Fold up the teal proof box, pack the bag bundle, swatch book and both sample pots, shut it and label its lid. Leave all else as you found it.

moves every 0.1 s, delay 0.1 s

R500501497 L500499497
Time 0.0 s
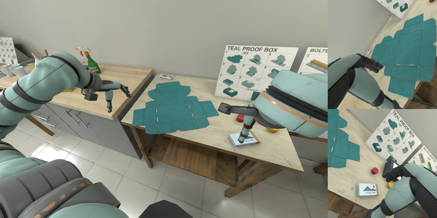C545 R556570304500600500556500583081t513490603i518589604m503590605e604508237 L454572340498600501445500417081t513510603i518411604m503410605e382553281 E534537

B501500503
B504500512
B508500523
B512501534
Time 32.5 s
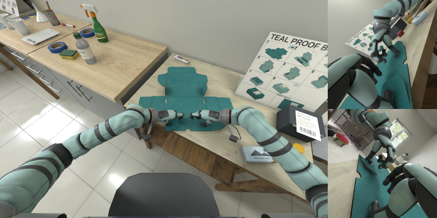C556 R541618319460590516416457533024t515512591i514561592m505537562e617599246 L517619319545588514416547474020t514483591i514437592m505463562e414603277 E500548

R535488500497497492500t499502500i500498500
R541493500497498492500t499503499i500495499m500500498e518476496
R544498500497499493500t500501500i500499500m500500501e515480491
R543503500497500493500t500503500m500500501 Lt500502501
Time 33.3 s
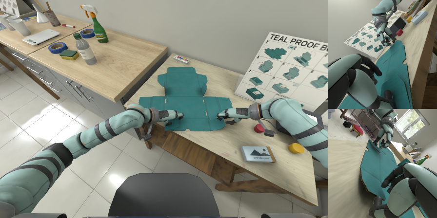C556 R572620319478597508408477532010t514522590i515554590m505536561e628583243 L517619319543589514415545473021t513483590i514437592m505463562e414602277 E500548

R499511500t500500501i499503501m500500501
R495506500
R492502500
R490501500i500501501
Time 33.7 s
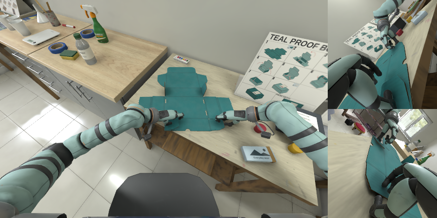C556 R570623319479598508408478532011t514522590i514556591m505536562e628585243 L517619320543589514415545474021t513483590i514437592m505463562e414602278 E500548

R491500501
R493498501 Lt501503501
R495495500 Lt501503500
R495493500t502501500
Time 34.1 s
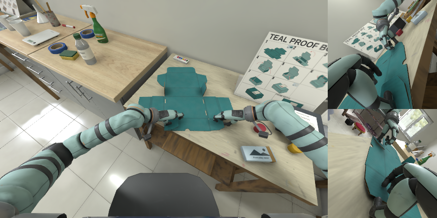C556 R569622319479598508408478532014t513520591i514557592m505536562e627584244 L517619319543589514415545474022t513485590i514437592m505463562e413602277 E500548

R495492501t502502499
R494491500
R494491500t502504499 Lt501502501
R493490500t502504499
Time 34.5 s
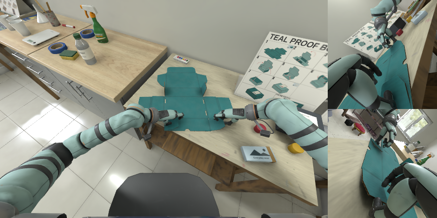C556 R568619319479598508408478532015t513520591i514557592m505536562e628583244 L517619320543589514415545474022t513485590i514437592m505463562e413602277 E500548

R491489500t502505499
R489489500
R488489500t503506498 Lt502502501
R486490500
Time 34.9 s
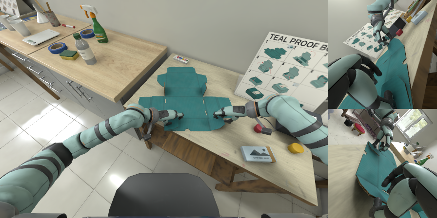C556 R565614319479598508408478532013t514521590i514557592m505536562e629581246 L517619320543589514415545474021t513484590i514437592m505463562e413602278 E500548

R485490501t502505498
R486490501
R486492500 Lt502503500
R485494500t500501500
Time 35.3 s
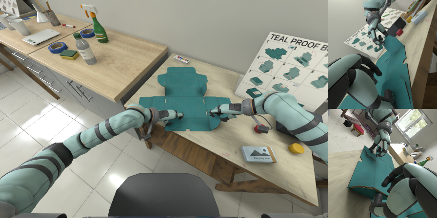C556 R559611319479598508408478532009t516525589i514557592m505536562e629580249 L517619319543589514415545474020t514483591i514437592m505463562e414602277 E500548

R483495500500500501500t499497501i500502499 Lt502503500
R481496501501500505500t499495502
R480497501503500509500 Lt502504501
R480500500504500510500t498493502i499504500e487525495
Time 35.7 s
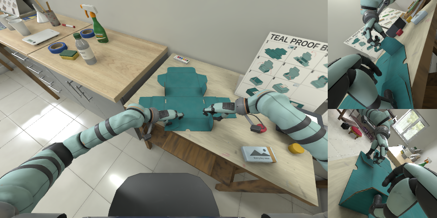C556 R552609319474596509409473532013t515522590i514559591m505536562e627582252 L517619319543589514415545474021t515483590i514437592m505463562e414602277 E500548

R480504500504500511500t498493501
R484508500504500511500t498493501
R488510500503500510500t499496499
R491512500502500506500
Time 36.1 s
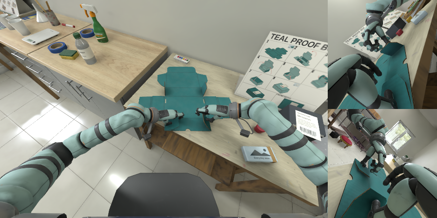C556 R544612319458589515416455529023t513514591i514562591m505536562e620595247 L517619319543589514415545474021t515484590i514437592m505463562e414602277 E500548

R493512500
R497511500
R500511500t500501500
R501509499t501501500 Lt502504501
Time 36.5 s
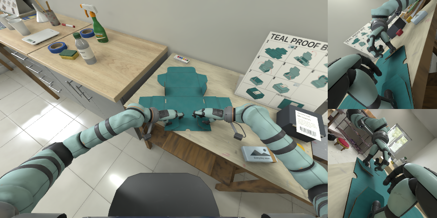C556 R542617319456589515416454529023t513513590i514562591m505536562e617598246 L517619319543589514415545474021t515484590i514437592m505463562e414602277 E500548

R501506499t501501500
R501504500t501501500
hold
R500503500500500501500 Lt503505501
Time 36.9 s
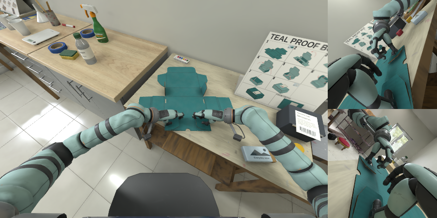C556 R543619319457589515416454529020t513517590i514562591m505536562e617598246 L517619320543589514415545474021t514484590i514437592m505463562e414602278 E500548

hold
Lt503505500
R499501501t502499501 L500506499
R501493501499500498500 L499497499499500500500t503506500
R504483501498500494500t501501501i500497500 L497485499498500503500t501504501i500503500
R507474500497500492500t500505500i501495500 L493473499498500506500t499494500i500505500
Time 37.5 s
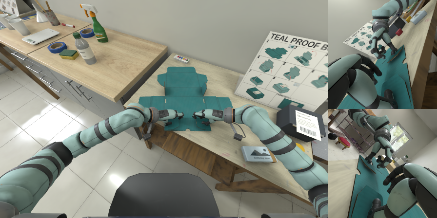C556 R543618319458590515415456530020t514516591i514562591m505536562e618597246 L517619319542590513414544474023t516486590i514437592m505463562e413601278 E500548

R508470501496500490500 L489469500498500509500t498490500i500505500
R506472513496499488500 L480469505497500511500t498497500i500501500
R501479528496498486500t500499500 L471472511496500511500t499498499i501504498m500500499e484464520
R493492538496497487500t500501499i500497499m500500499 L462482519497500507500t499500500i500501500m500500501
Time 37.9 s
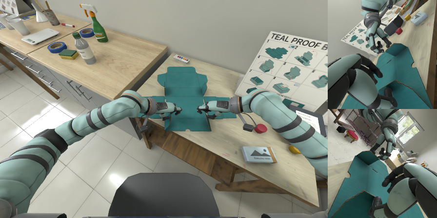C556 R547606323475597508408474531013t514521591i515558591m505536562e623581262 L509605321527596509409529472016t514481591i514441592m505463562e408587289 E500548

R485504541497495489500t500501500i500499500m500500501 L457492524498500504500t500497500m500500501
R480509541498494490500t500502499i500497499m500500499e465500548 L456499525t500499500i500501500m500500501
R480511539498494490500t500501500i500501501m500500501 L456504526t500495498i501506498m500500498
R482515534499495491500 L458511525t500500499i500501500m500500499
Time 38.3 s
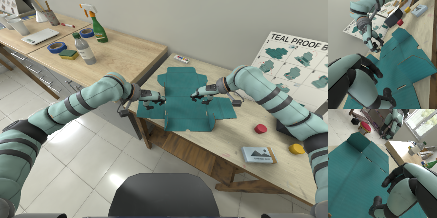C556 R542608341492600501403491524011t514522590i515555591m505536562e610579283 L491603331522597506407523471013t514479590i514443591m505463563e397580285 E500548

R486520527500496493500 L460516524t500496499i500503499m500500499
R492524515500498496500 L464520522t500501501i499497501m500500501
R497525505 L469524519
R500517499501500500500 L481527512t500501501
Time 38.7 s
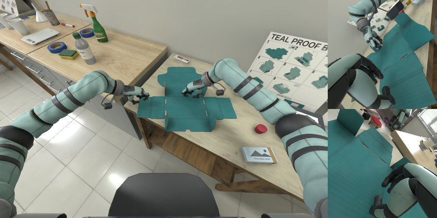C556 R537618351500600499402500520012t514522590i515557592m505536563e601581289 L474611342523597506407524471010t514477590i515445591m505464562e394581280 E500548

L491526505
L497516501
R500499499
L500499499
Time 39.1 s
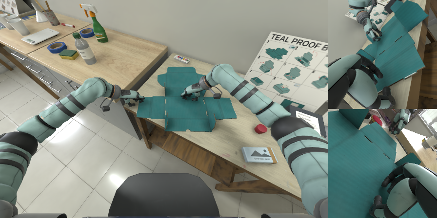C556 R537621351500600500402500520012t514522590i515557592m505536563e601582289 L470621345523597506407523471012t514478590i514443591m505464562e395584279 E500548

hold
hold
hold
R501499499
L501499499
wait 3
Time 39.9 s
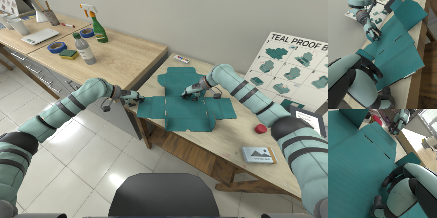C556 R537621351500600500402500520012t514522590i515557592m505536563e601582289 L470621345522597506407523471012t514478590i514443591m505464562e395584279 E500548

R500505499 L501503499500500501500
R500510498 L502506499
R500512498 L504505498
R500513498 L506503498e507507501
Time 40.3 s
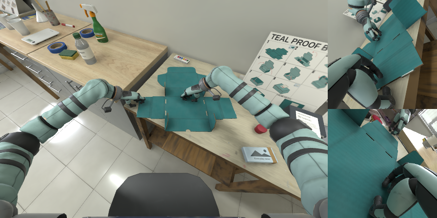C556 R537623352500600500402500520012t514522589i515556590m505536563e600583289 L471623345521597506407522471012t514478590i514443591m505464562e396585279 E500548

R501513498t500500501 L508502500
L508501501
Rt501501501i500499501m500500499 L505498501
Rt501505500i501496500m500500497 L502494501
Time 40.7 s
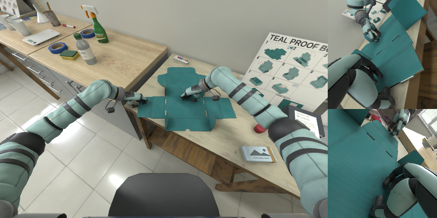C556 R537624353500600500402500520011t514523588i515557589m505536563e600584290 L474623345521598507407522471012t514478591i514443591m505464562e398587281 E500548

Rt501508499i501493499 L502492501t501500500
Rm500500497 L503490500
Rm500500497 L504489500
Rt501503501i500496501 L505488500t501499499
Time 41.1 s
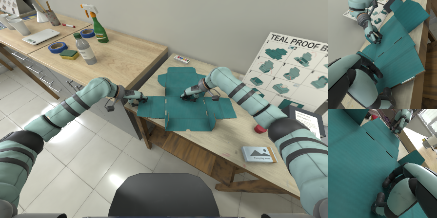C556 R537624352499600500402499520004t514528586i515554587m505536559e600584289 L475620345521597507407522471013t514479591i514443591m505464562e398586281 E500548

Rt501500502i500498502m500500497 L507487500
Rt501498503i500499503 L508488500
Rt500496503i499501503m500500497 L503490500501500498500
Ri499502504 L496494500501500496500t501497498
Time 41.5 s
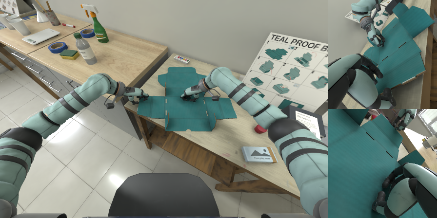C556 R537624352499600500402499520002t514530586i515553587m505536556e600584289 L476615345522597507407524471013t514479591i514443591m505464562e398583283 E500548

Rt500495504m500501499 L492504500501500497500
Rt500494504i499502504m500500502 L490514500t500499500
Ri499503504m500500503 L493518500t500500501
Rt500493504m500500503 L498516500
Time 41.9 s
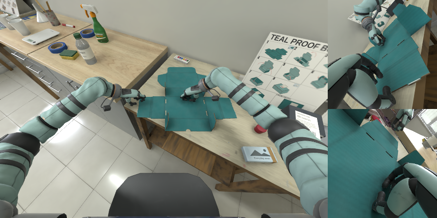C556 R537624352499600500402499520002t514530587i515553587m505537556e600584289 L472619345525596508408527472011t515477590i514443591m505464562e396585280 E500548

Rm500500503 L505509500
L509502500
Rm500500502 L511499500
Rm500500502 L511499500t499500500
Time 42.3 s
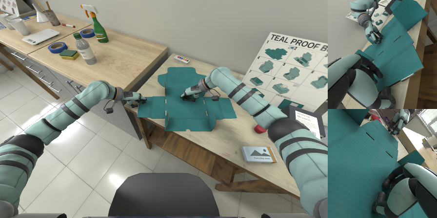C556 R537624352499600500402499520003t514529587i515553587m505537559e600584289 L474623345525597508408526472013t515478591i514443591m505464562e398588279 E500548

L508497500500500499500
L507495500500500498500
Ri499504504m500500501 L506492500t500497498
L506488500500500499500t501496497
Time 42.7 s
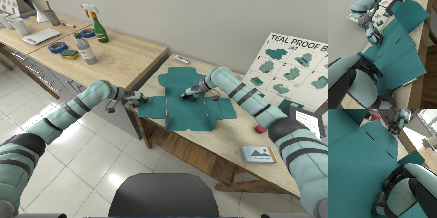C556 R537624352500600500402499520003t514529587i515552587m505536561e600584289 L476621345526596508408527472015t513481593i514443591m505464562e399588280 E500548

L507484500500500498500
L508483500501500498500t501495496
L509482500501500498500t501494497
L511481500501500498500t501494497
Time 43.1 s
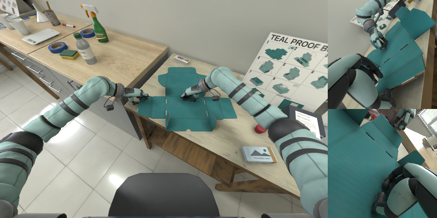C556 R537624352499600500402499520003t514529587i515552587m505536561e600584289 L477614345529595509409530472014t514480590i514443591m505464562e398585281 E500548

L512481500500500497500
L513481500500500497500t501495498
L514480500501500498500t501498500
L515480500501500498500t500502502
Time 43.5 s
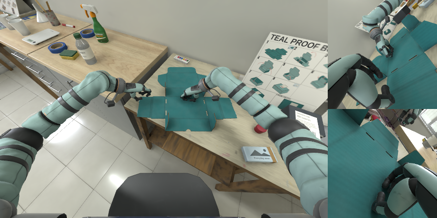C556 R537624352499600500402499520003t514529587i515553587m505536561e600584289 L482606345532594510410534473009t515475588i514443591m505464562e398583284 E500548

L518481500
L521481500
L525483499499500502500t500502501
L527484499499500504500
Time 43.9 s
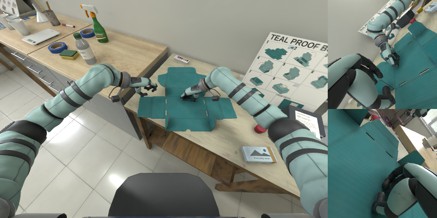C556 R537624352499600500402499520003t514529587i515553587m505536561e600584289 L491598345532594509410533472011t514477590i514443591m505464562e402580290 E500548

L529487500499500504500
L530490500499500504500
L528494500499500504500
L527497500499500504500
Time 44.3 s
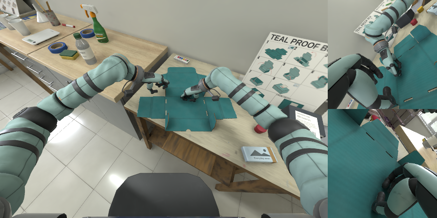C556 R537624352499600500402499520003t514529587i515553587m505536561e600584289 L503594345526596508408527472012t515478590i514443591m505464562e411575298 E500548

L528499500499500504500
L527501499
L517501499500500501500
L506500500
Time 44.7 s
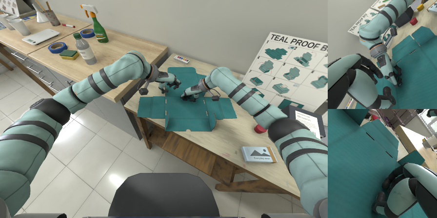C556 R537624352499600500402499520003t514529587i515553587m505536561e599584289 L513594344522597507407523472012t515478590i514443591m505464562e419573303 E500548

hold
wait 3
L501500501
hold
hold
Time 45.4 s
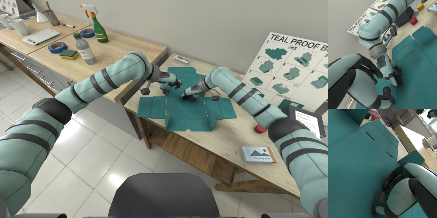C556 R537624352499600500402499520003t514529587i515553587m505536561e600584289 L513595345522597507407523472012t515478590i514443591m505464562e420574303 E500548

hold
L481495501
L461491501
L453490500e466496485
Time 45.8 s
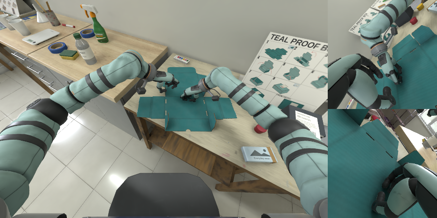C556 R537624352499600500402499520003t514529587i515553587m505536561e599584289 L505593345522597507407523472012t515478590i514443591m505464562e412572300 E500548

L453491501e468496483
L454497501e470497481
L456505501e473501479
L461518501
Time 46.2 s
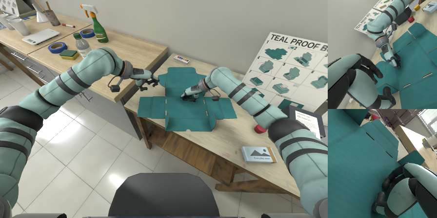C556 R537624352499600500402499520003t514529587i515553587m505536561e600584289 L484592345522597507407524472012t515478590i514443591m505464562e399572292 E500548

L467529501
L474534501
L481536500
L489533500
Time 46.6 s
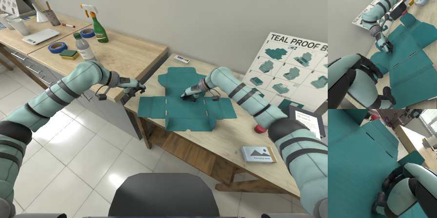C556 R537624352499600500402499520003t514529587i515553587m505536561e600584289 L472607345523597507407524472012t515478590i514443591m505464562e394578283 E500548

L496529500
L499528500
L500526500
L501516500
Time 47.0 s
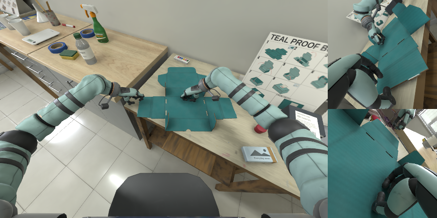C556 R537624352499600500402499520003t514529587i515553587m505536561e600584289 L470618345522597507407523472012t515478590i514443591m505464562e395583280 E500548

hold
hold
L502499500
L502500500
L503503500
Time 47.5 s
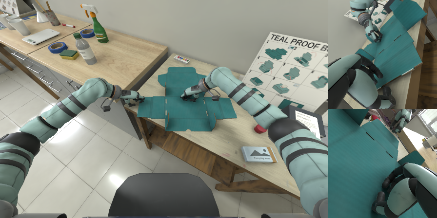C556 R537624352499600500402499520003t514529587i515553587m505536561e600584289 L471621346522597507407523472012t515478590i514443591m505464562e396586280 E500548

L504506500499500501500
L506506500
L507503500
L508502500
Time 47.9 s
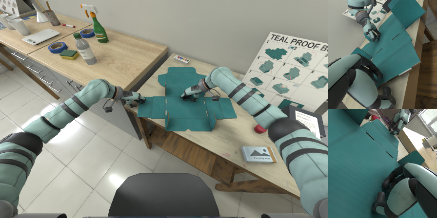C556 R537624352499600500402499520003t514529587i515553587m505536561e600584289 L472623345521598506407522472012t514478590i514443591m505464562e398586281 E500548

L510501500
L508498500t500500501
L504495500
L502493500
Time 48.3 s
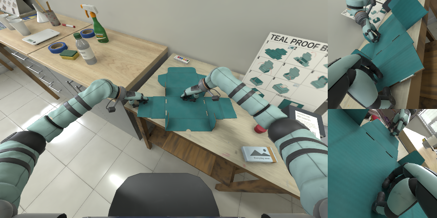C556 R537624352499600500402499520003t514529587i515553587m505536561e600584289 L475623345521598506407522472013t514479591i514443591m505464562e399586282 E500548

L503491500
L504490500
L505489500
L507489500
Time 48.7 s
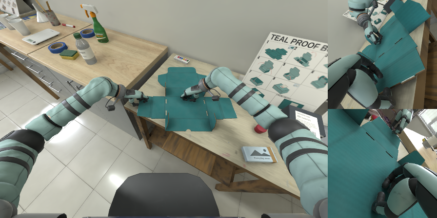C556 R537624352499600500402499520003t514529587i515553587m505536561e600584289 L475619345521598506407522472013t514479591i514443591m505464562e398585283 E500548

L507489500t501498499
L500490500501500498500
L493493500502500496500
L490504500501500497500t501498499
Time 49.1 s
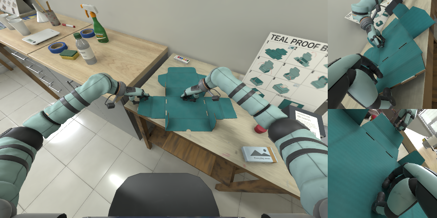C556 R537624352499600500402499520003t514529587i515553587m505536561e600584289 L476615345523597507407524472012t514478591i514443591m505464562e397584282 E500548

L490514501
L494518501t500501500
L498517500
L504510500
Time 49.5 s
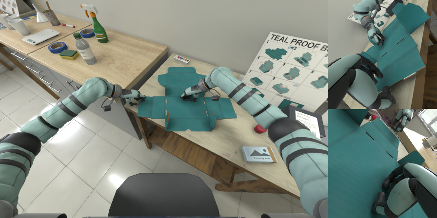C556 R537624352499600500402499520003t514529587i515553587m505536561e600584289 L472621346525596508408526472011t515477590i514443591m505464562e397587279 E500548

L508502500
L511500500
L511499500
L507498500500500499500
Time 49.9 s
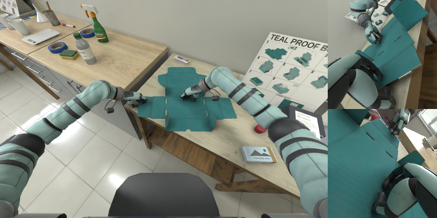C556 R537624352499600500402499520003t514529587i515553587m505536561e600584289 L475623346525597508408526472013t514479590i514443591m505464562e399588280 E500548

L504496500500500498500t500499500
L503492500
L503488500
L503485500501500499500
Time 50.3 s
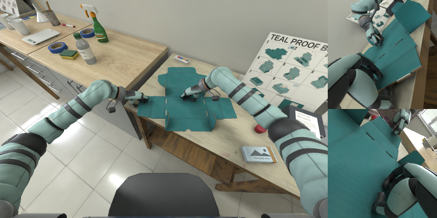C556 R537624352499600500402499520003t514529587i515553587m505536561e600584289 L476620345527596508408528472013t514479591i514443591m505464562e399587281 E500548

L504483500501500498500
L506482500500500498500
L508481500501500498500
L509481500501500498500t500499499
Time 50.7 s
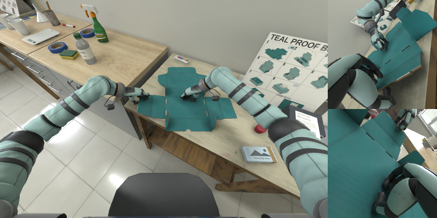C556 R537624352499600500402499520003t514529587i515553587m505536561e600584289 L478613345529595509409530472013t514478591i514443591m505464562e398585282 E500548

L510480500500500498500
L513480500500500497500
L516481500
L519481499501500499500t500499500
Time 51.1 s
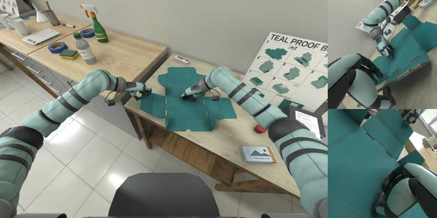C556 R537624352499600500402499520003t514529587i515553587m505536561e600584289 L483605345533594510410534472012t514478590i514443591m505464562e399582285 E500548

L522481499
L525483500499500502500
L527485500498500504500
L529487500499500504500
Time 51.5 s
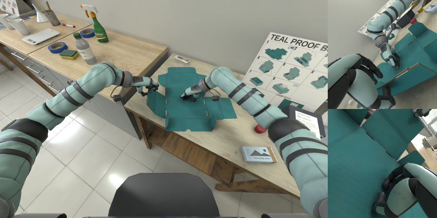C556 R537624352499600500402499520003t514529587i515553587m505536561e600584289 L493597345531595509410532472012t514478590i514443591m505464562e404578292 E500548

L530490500499500504500
L529494500499500504500
L528497500499500504500
L528500499499500504500
